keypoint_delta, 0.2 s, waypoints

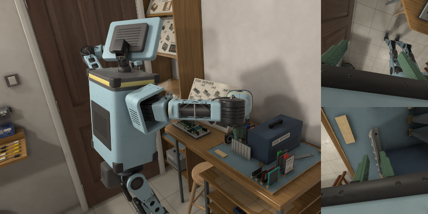R 337 673 1096, 0 100 0, 86 0 52, 24. L -216 443 1670, 0 100 0, 58 0 -82, 110. Base. Camera 791, -4 39 92, 99 12 0

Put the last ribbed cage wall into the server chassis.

R499529499501500503502499502 L500500500 B500500500
